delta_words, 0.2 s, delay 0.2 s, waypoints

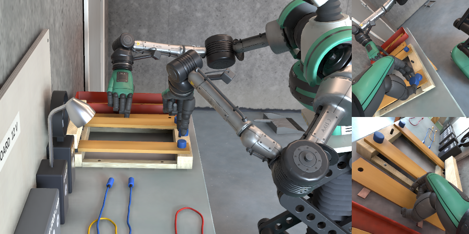R -116 639 1503, 0 100 1, 5 1 -100, 28, tips 15 16 124, 15 75 125, 6 44 69, -10 40 62, -21 40 56. L 47 554 1243, 0 100 0, 5 0 -100, 14, tips 15 -33 124, 23 -64 125, 7 -61 125, -10 -43 56, -22 -42 51. Base. Camera 1464, 2 39 92, 100 -5 0

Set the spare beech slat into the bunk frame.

R right 17 up 25 near 1 tipleft 1 close 14t502523495i503476494m500500497r500500497l500500499 L left 1 close 14t501480492i499512496m499508497r500500500l500500500 B500500500
